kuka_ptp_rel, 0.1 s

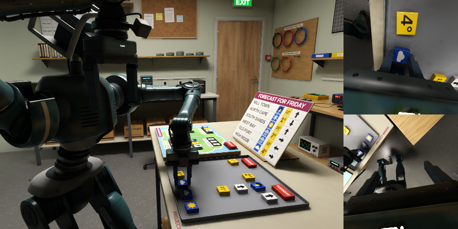R joints 152 45 -119 105 -46 99 -128, 358 -213 366, 0 0 -100, 0 -100 0, 110. L joints 91 31 -107 113 -96 75 21, 385 92 23, 0 1 -100, 88 48 1, 35. Torso joints 398. Base. Camera 648 -583 433, -40 89 -22, 92 40 -2

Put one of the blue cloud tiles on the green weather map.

L: PTP_REL {A1 0.50, A2 0.13, A3 0.40, A4 0.27, A5 0.60, A6 0.47, A7 -0.02}
L: GRIP(26.9)
